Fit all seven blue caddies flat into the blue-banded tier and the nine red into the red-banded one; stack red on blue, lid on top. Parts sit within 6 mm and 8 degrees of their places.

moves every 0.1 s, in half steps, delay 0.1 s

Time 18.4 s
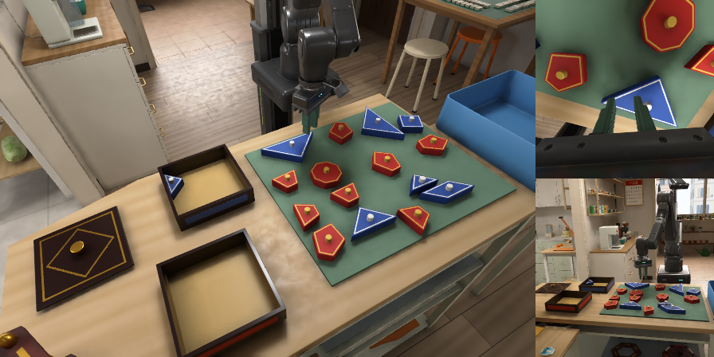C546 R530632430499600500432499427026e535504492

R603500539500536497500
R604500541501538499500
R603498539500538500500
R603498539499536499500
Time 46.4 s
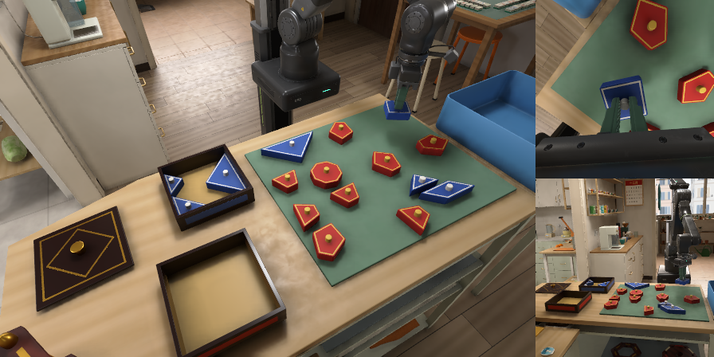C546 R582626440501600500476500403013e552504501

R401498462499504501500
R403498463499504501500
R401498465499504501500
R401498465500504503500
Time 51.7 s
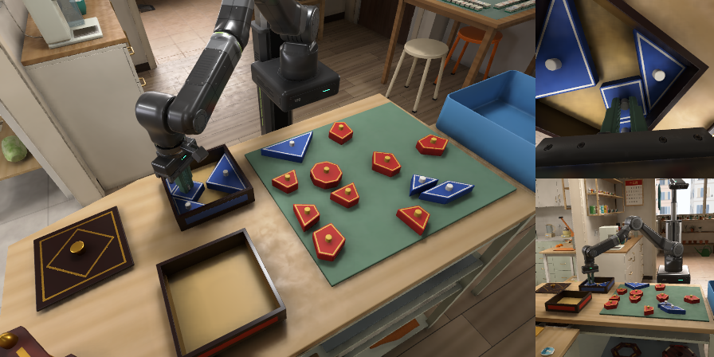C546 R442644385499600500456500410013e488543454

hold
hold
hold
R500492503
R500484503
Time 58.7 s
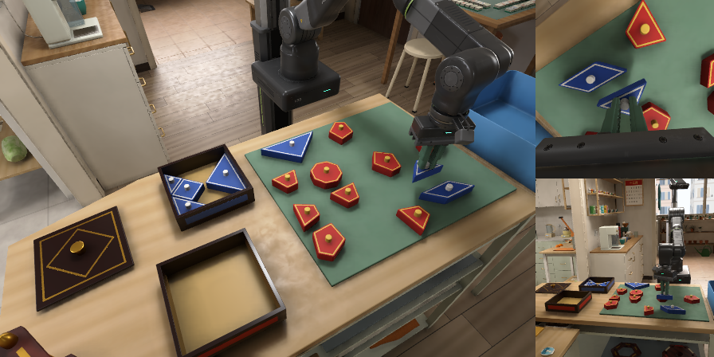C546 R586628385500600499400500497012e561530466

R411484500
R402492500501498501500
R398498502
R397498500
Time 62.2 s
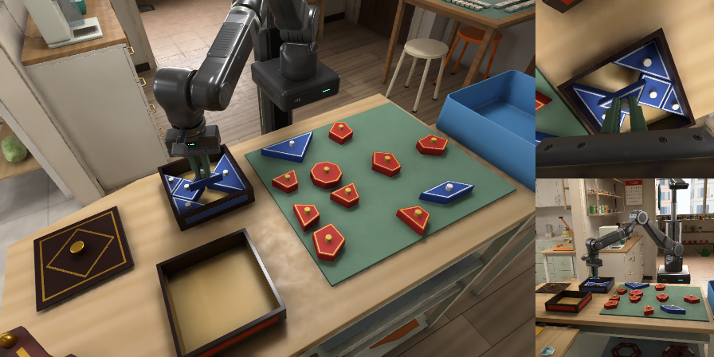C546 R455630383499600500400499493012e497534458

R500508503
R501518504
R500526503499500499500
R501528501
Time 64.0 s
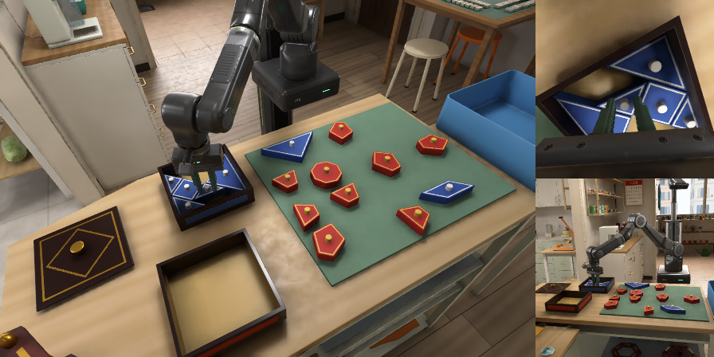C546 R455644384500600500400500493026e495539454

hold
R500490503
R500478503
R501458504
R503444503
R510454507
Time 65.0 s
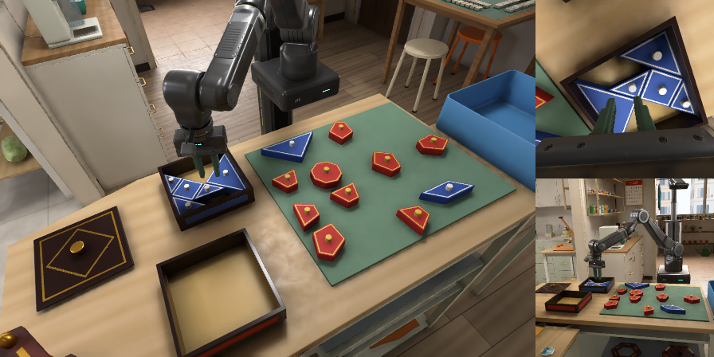C546 R462633389500600499400500493026e502527462

R584498563
R585496565
R587498563
R587498563501502499500
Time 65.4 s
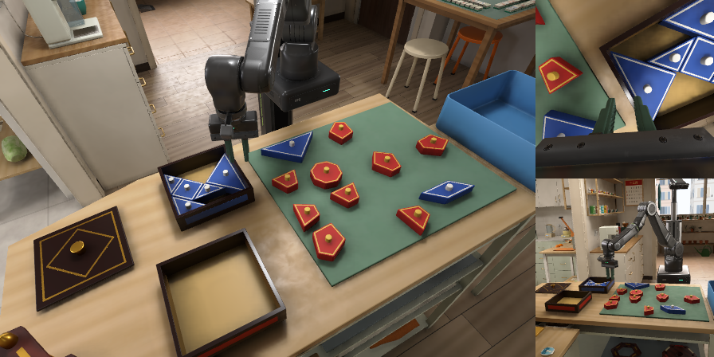C546 R478633401500600499400500493026e509519470

R585498565
R587498566
R584500563
R571504553
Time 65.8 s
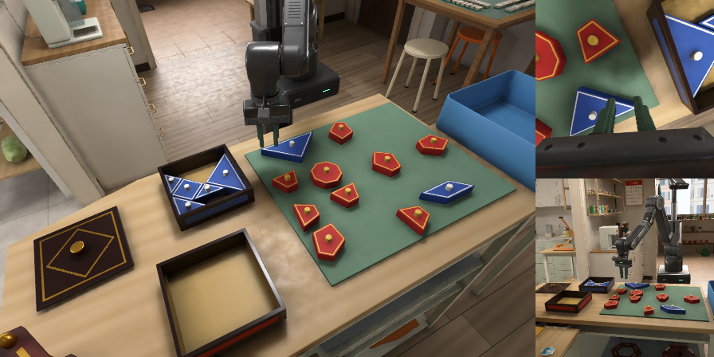C546 R500633416500600500400500494026e521509482

R556510543
R536512529
R521510516
R510506507500502500500
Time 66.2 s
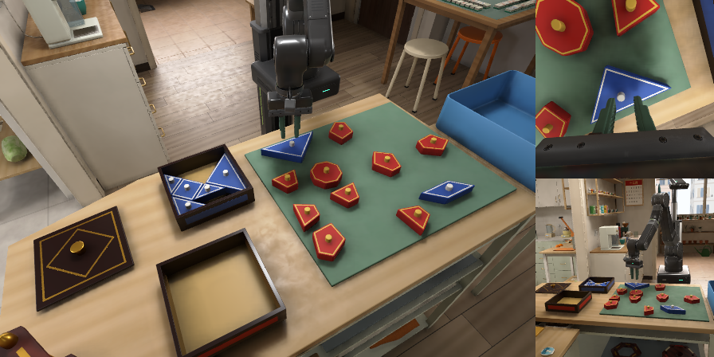C546 R511635424500600500400500494026e525507485

hold
hold
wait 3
R499500501
hold
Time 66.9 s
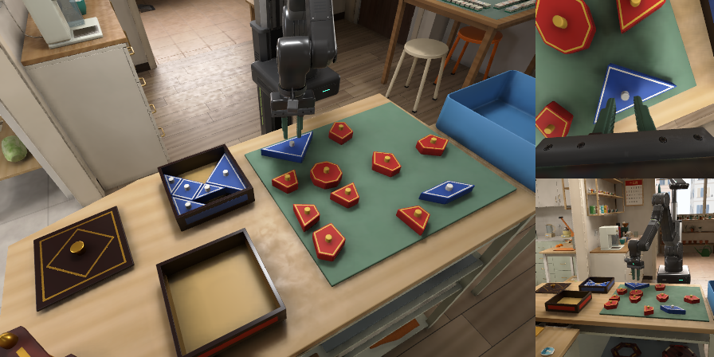C546 R511636424500600500400500494026e525507484

hold
hold
R501506501
R501514501
R501526501
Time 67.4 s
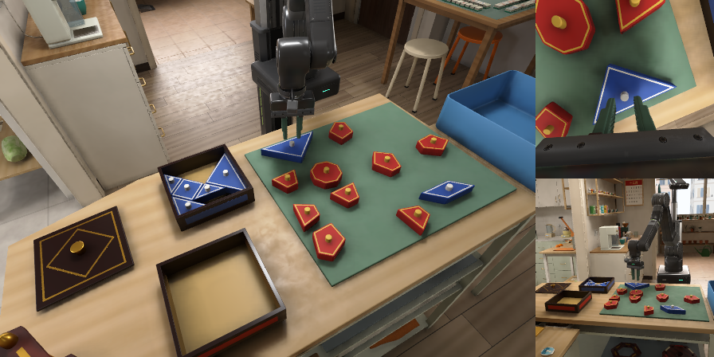C546 R511637424500600500400500494026e525508483

R500532503
R500526503
R500514503
hold
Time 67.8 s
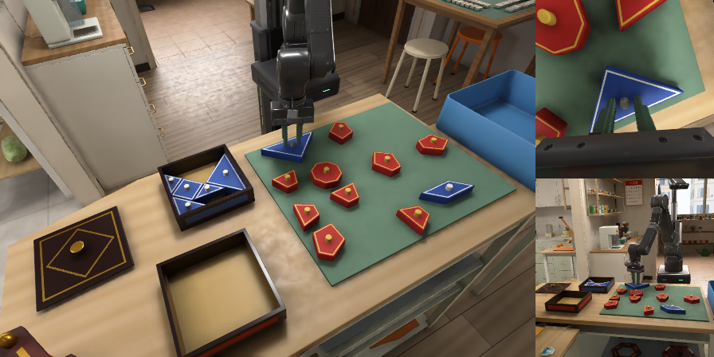C546 R511643424500600500400500494026e525511479

R500500503
hold
hold
R501500501500500500474
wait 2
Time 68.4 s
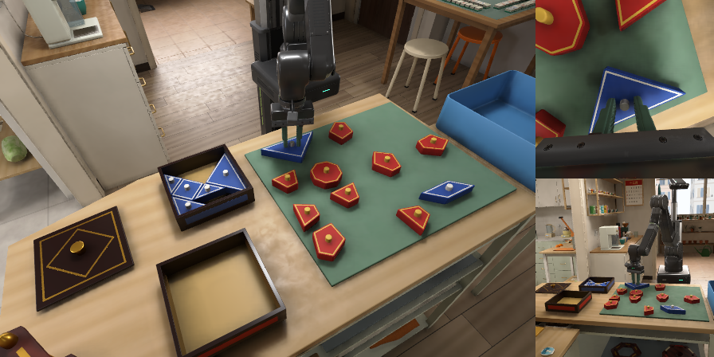C546 R511643424500600500400500494026e525511479

hold
R500498503
hold
R500492503
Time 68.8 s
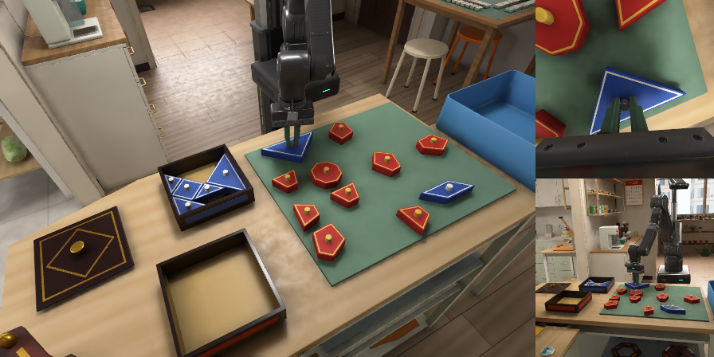C546 R511643424500600500400500494013e525511479

R500484503
R501470501
R501450501
R494436500
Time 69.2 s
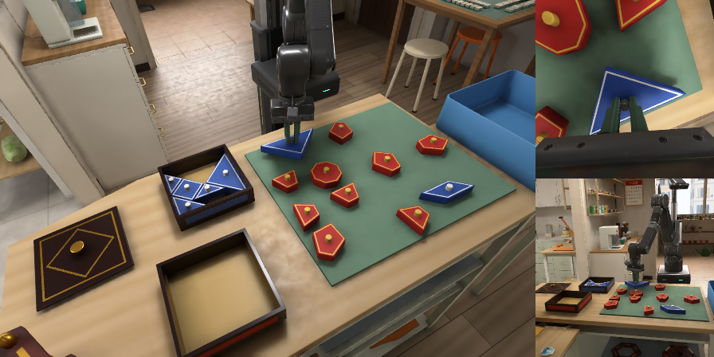C546 R511637424500600500400500494013e525508483

R484438498
R463452491
R435468479500498500500
R414484472
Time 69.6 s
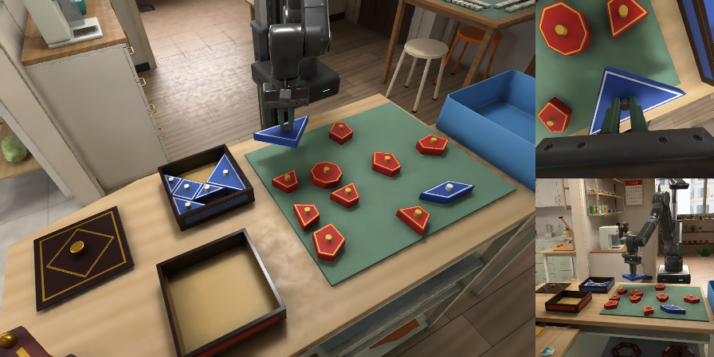C546 R503627422500600500400500494013e521506488

R404494471
R401498471
R400498472
R400498472499498501500
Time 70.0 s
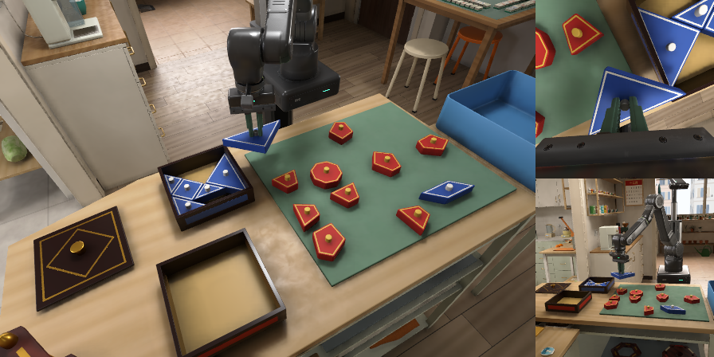C546 R481626415501600500400501493013e511510481

R401498471
R400500469
R401502471
R410508473
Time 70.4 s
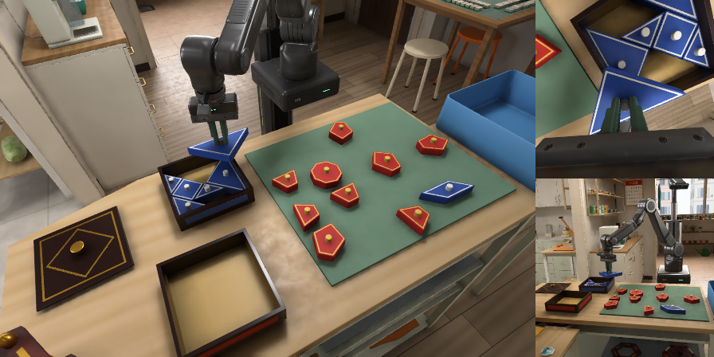C546 R459627407500600500400500492013e500518474

R427514479
R448514484
R469508491
R486502497
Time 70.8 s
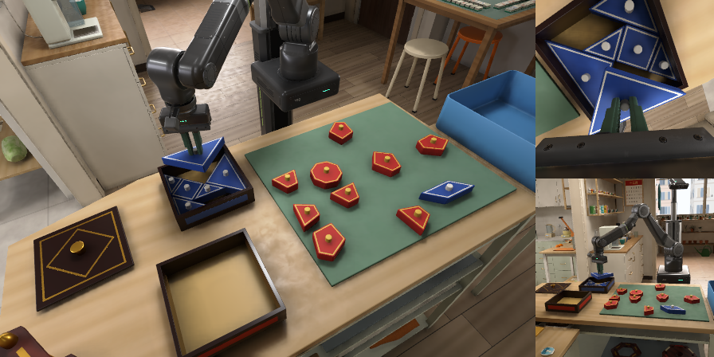C546 R446630403500600500400500493013e492524469

R496500501500498500500
hold
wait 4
R503496503
hold
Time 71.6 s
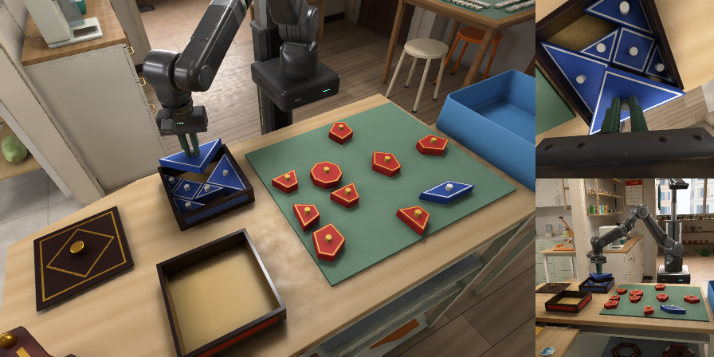C546 R445630403500600500400500492013e492525469

hold
hold
R500500503
R500504503
R501506501
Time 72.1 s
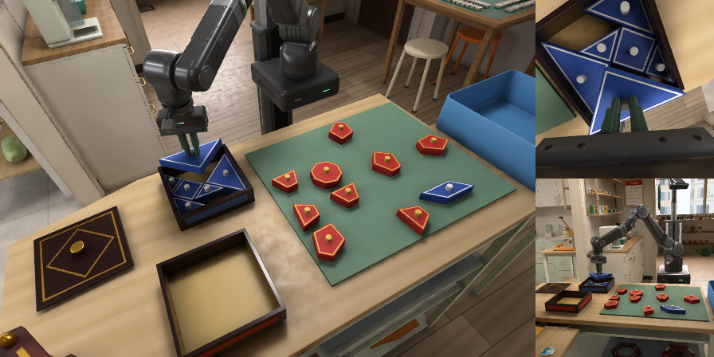C546 R445631403500600500400500492013e492525468

R501508501
R501508504
R501508504
R500506503
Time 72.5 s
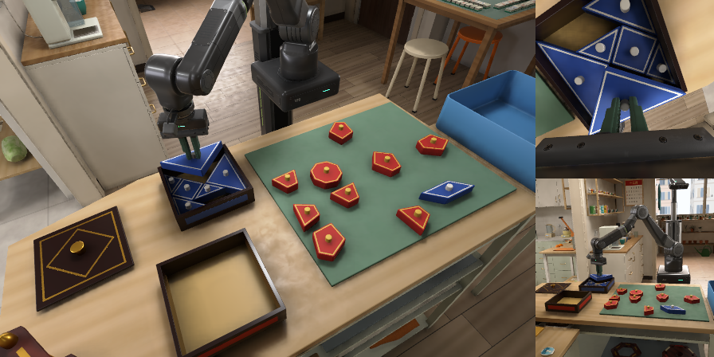C546 R446633403500600500400500492013e492526468

R500508503
R500508503
R500508503
R501508504
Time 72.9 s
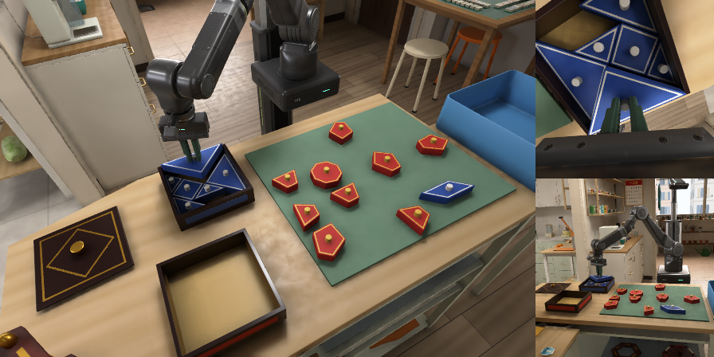C546 R445635403500600500400500492013e491527467

R501508504
R500506503
R500506503
R501506501
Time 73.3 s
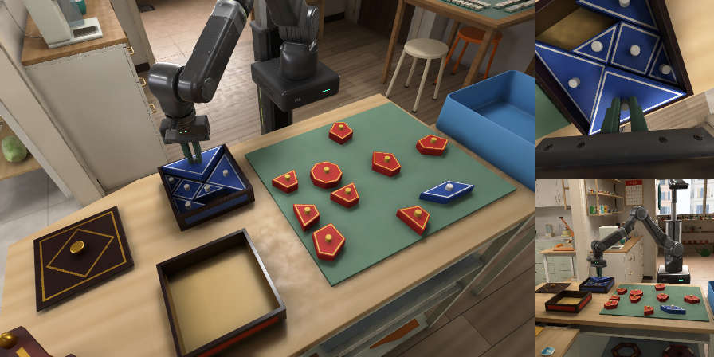C546 R445638404500600500400500492013e491527466

R501506501
R501508501
R500508503
R500508503
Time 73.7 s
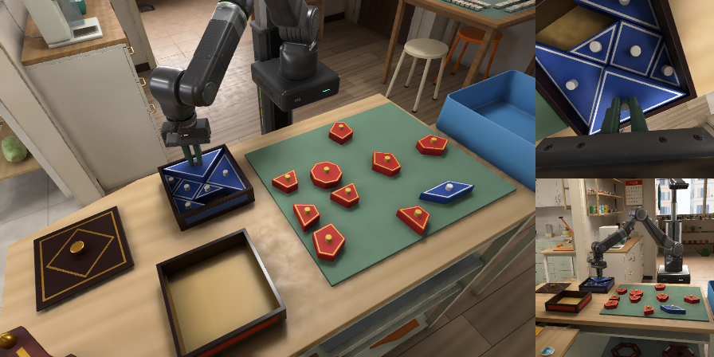C546 R445640403500600500400500492013e490528465

R500508503
R501508501
R501506501
R503506503
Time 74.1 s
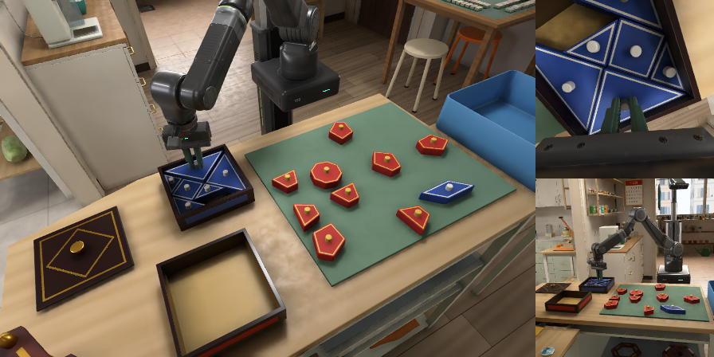C546 R445642403500600500400500492013e490530464

R503508503
R500506503
hold
hold
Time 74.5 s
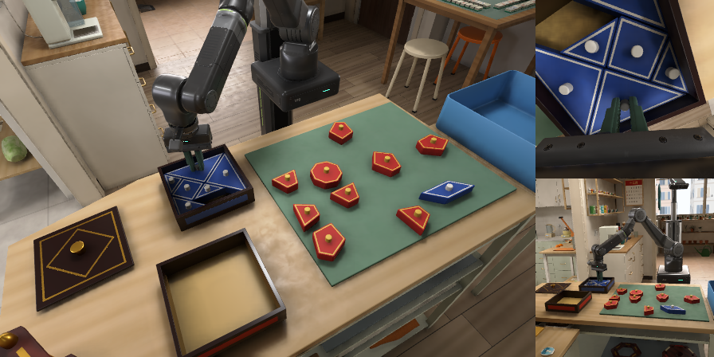C546 R445644403500600500400500492013e490530464

hold
R501498501500502500513
hold
R503498503500500500500
hold
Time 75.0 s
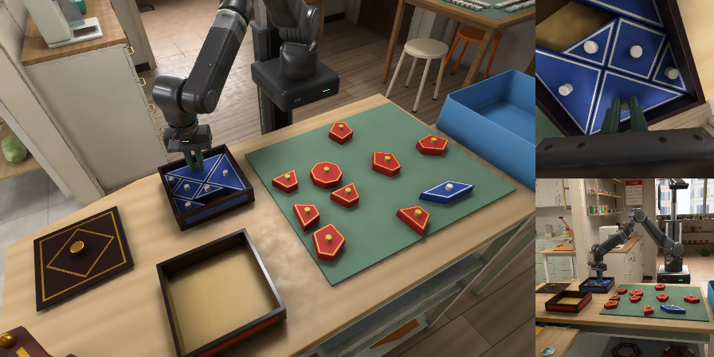C546 R445644403500600500400500492026e490530464

hold
R500498503
R500492503
R500484503
R501468501
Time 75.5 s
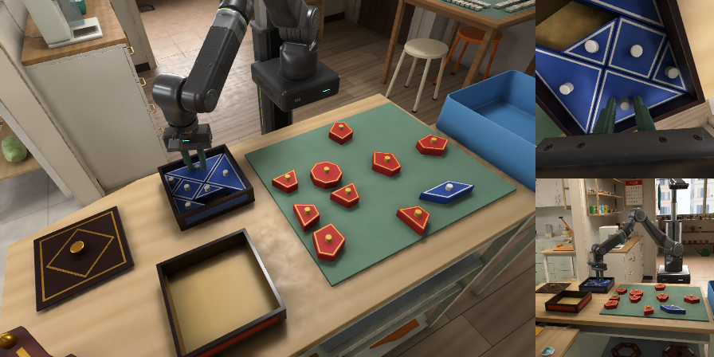C546 R445642404500600500400500492026e490530464

R501450501
R507448501
R516464499
R538482496
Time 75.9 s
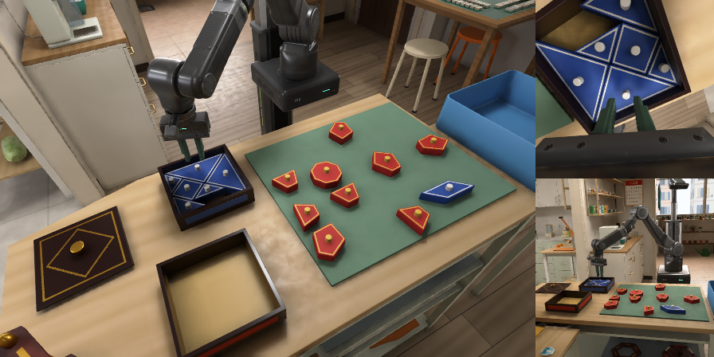C546 R447633403500600500400500492026e492525468

R568492490
R591496487
R599500487
R602500487
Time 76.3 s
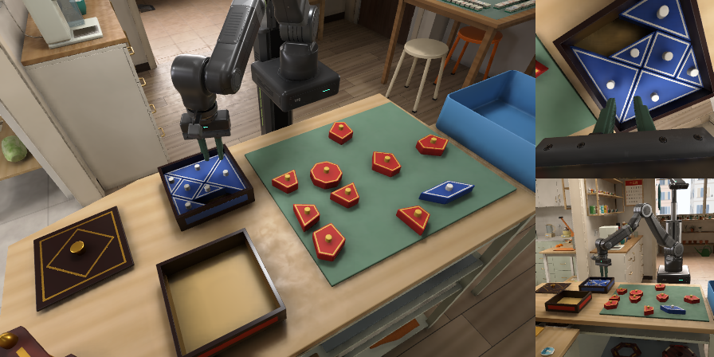C546 R465632400500600500400500492026e502522468

R603498486
R603498486
R603498486
R603498486
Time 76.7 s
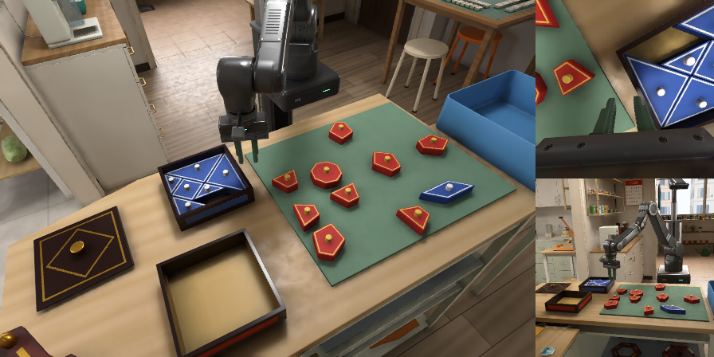C546 R488633397500600500400500492026e514520468

R603498486
R602498487
R602498487
R603498486
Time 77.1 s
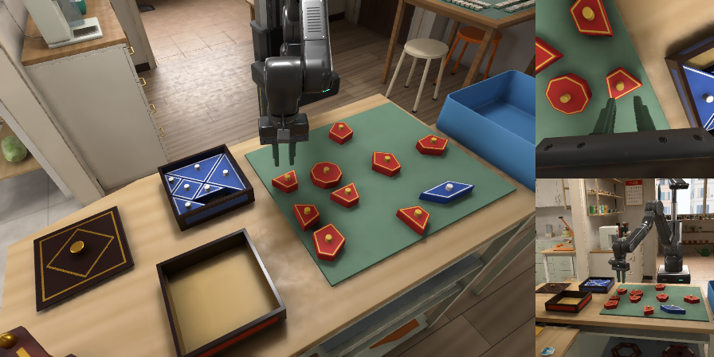C546 R510632393500600500400500492026e525520467

R602498484
R602498484
R603498486
R603498486500502500500
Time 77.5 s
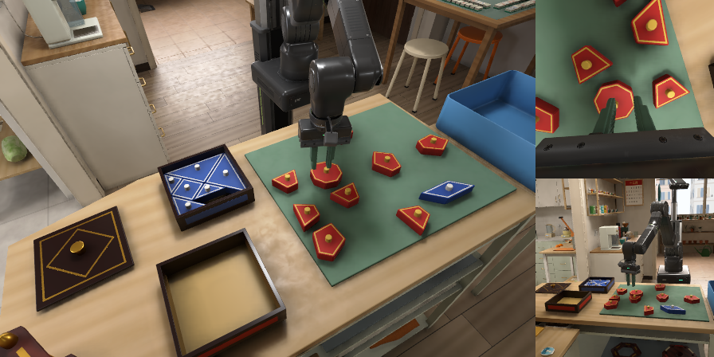C546 R533632389500600500400500492026e536522466

R603498486
R603498486
R602498487
R601498486
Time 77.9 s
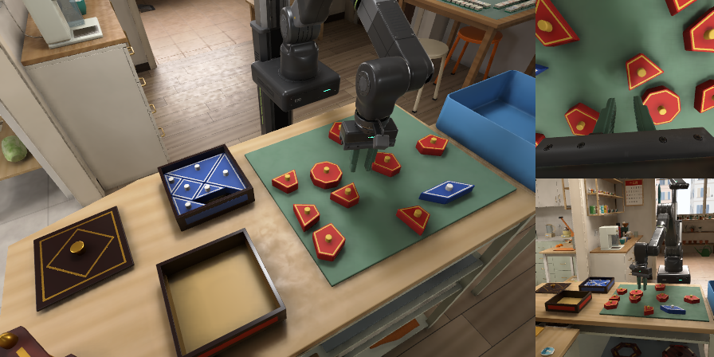C546 R556632386499600500400499493026e548526465

R601498486
R602500484
R602500484
R602498484
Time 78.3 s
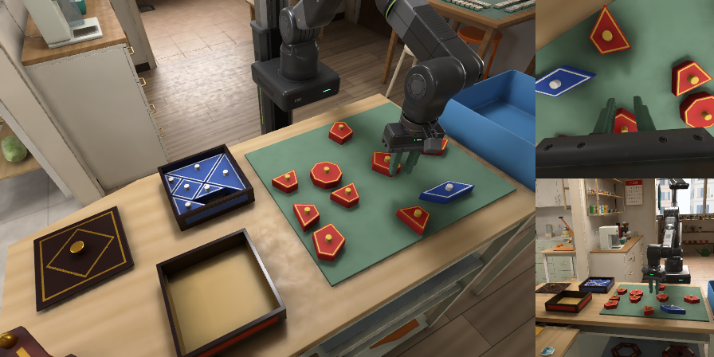C546 R579633382499600500400499493026e559533463

R602498487
R592502488
R575510488
R554514492
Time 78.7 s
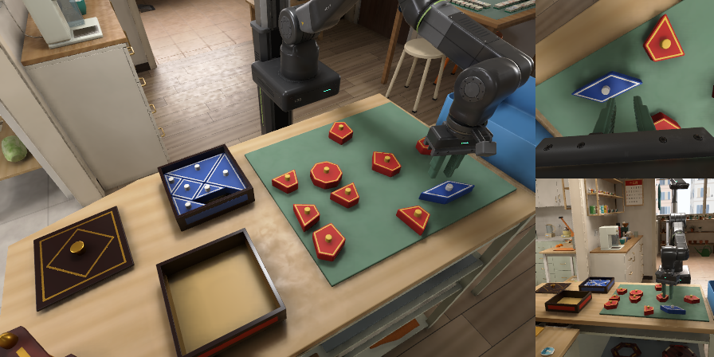C546 R599633379499600500400499493026e570543461

R533512496
R516506499
hold
hold
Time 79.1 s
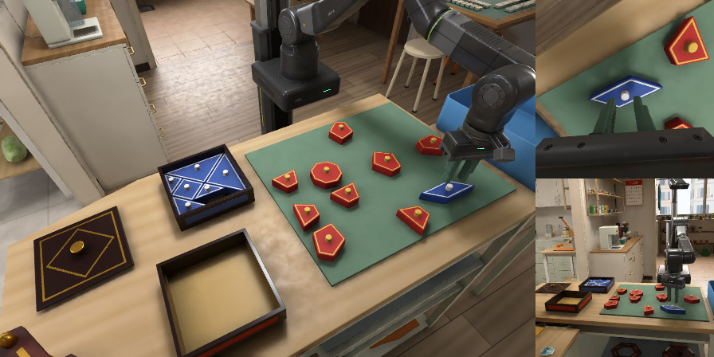C546 R604636378500600500400500493026e572546460

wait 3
R497498500
hold
R496498501
hold
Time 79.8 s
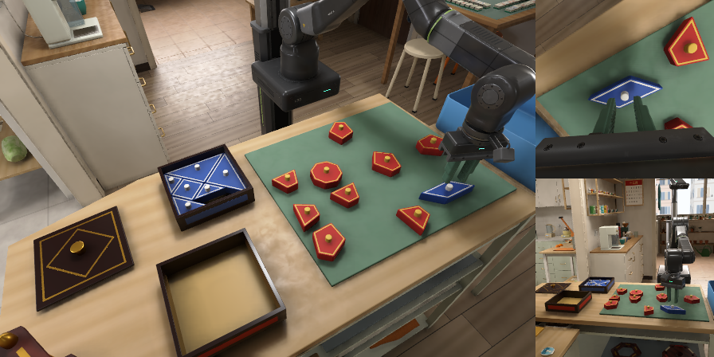C546 R604636378500600500400500493026e572546460

R499498501
R499500501
R499506501
R499514501
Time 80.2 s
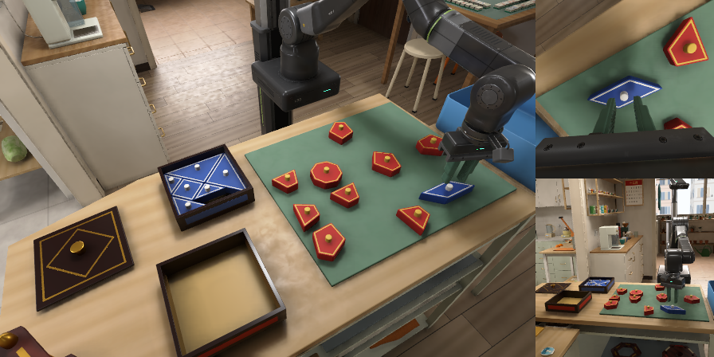C546 R604636378500600500400500493026e572546460

R500526503
R500532503
R500526503
R499514501
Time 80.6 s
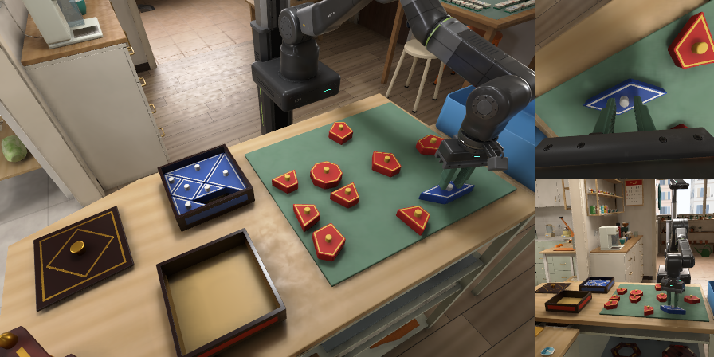C546 R604642378500600500400500493026e573549458

R499504501
hold
hold
R499498501500500500474
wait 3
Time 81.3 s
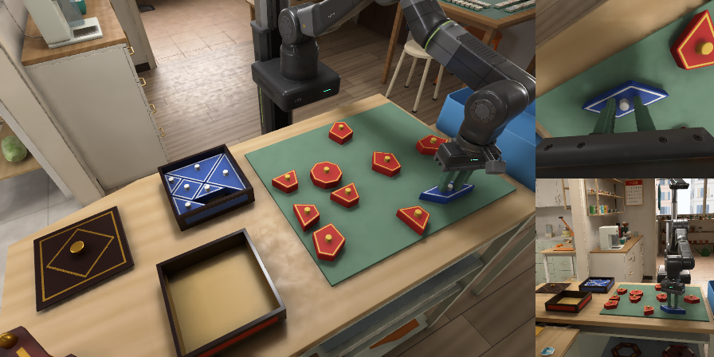C546 R604643378500600500400500493026e573549458

hold
hold
hold
R499490501
R499478501
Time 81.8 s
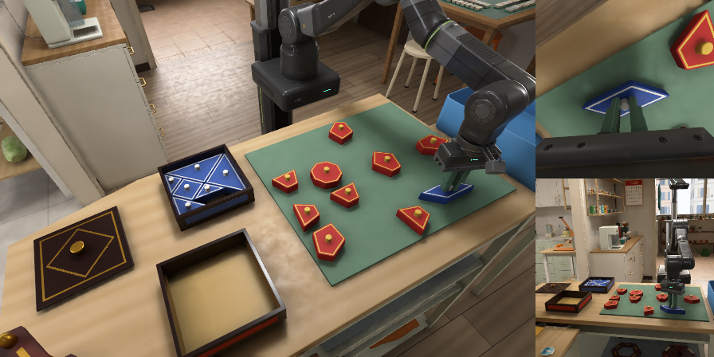C546 R604643378500600500400500493012e573549458

R500458503
R499442501
R487438501
R473442501
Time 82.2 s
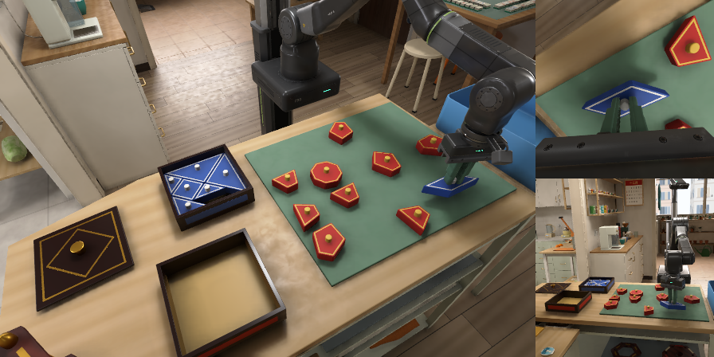C546 R603633378500600500400500493012e571544460

R445460501
R418476502
R401488502
R395494502
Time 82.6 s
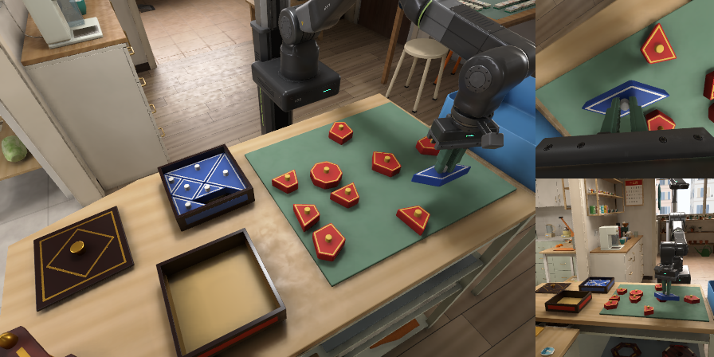C546 R590626378500600500400500493012e562536462

R395500502
R394498503
R394498503
R395498502
